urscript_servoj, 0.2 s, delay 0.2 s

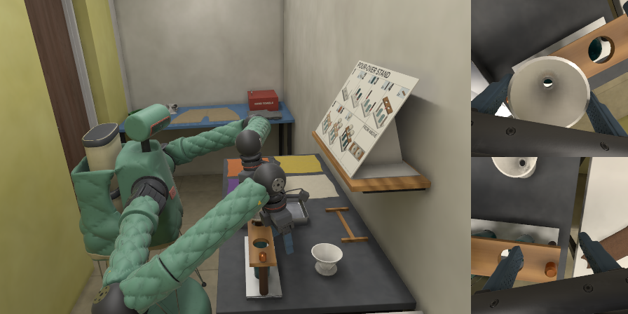R joints -47 90 78 112 101 -109 9, 551 -632 1023, 17 5 -98, 26 -97 0, 81. L joints 111 -13 -76 86 -79 94 -123, 508 -436 1046, 12 -12 -99, -71 -71 0, 99. Torso joints 419. Base. Camera 398 -1450 1626, 4 93 -38, 100 -6 -6
servoj([-0.8122, 1.5674, 1.3620, 1.9530, 1.7546, -1.8994, 0.1567]) # right
rq_move(68) # right
servoj([1.9322, -0.2322, -1.3296, 1.4936, -1.3774, 1.6437, -2.1467]) # left
rq_move(25) # left
set_torso([0.419])
set_base([0.000, 0.000, 0.0000])

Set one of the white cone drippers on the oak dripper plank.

servoj([1.9237, -0.2303, -1.3380, 1.5061, -1.3841, 1.6352, -2.1394]) # left
rq_move(39) # left
